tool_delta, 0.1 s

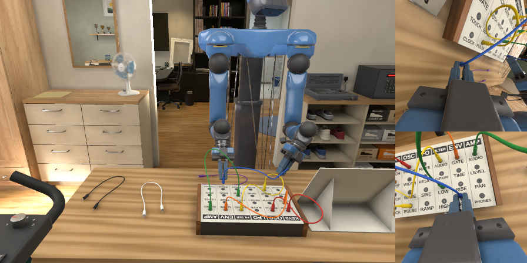R 112 556 946, 0 77 -64, -100 0 0, 9. L 377 567 1013, -53 81 -27, -80 -58 -16, 10. Base. Camera 1469, 0 35 94, 100 -1 0

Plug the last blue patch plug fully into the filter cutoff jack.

R496500504500500500491 L500500500500500500490 B500500500
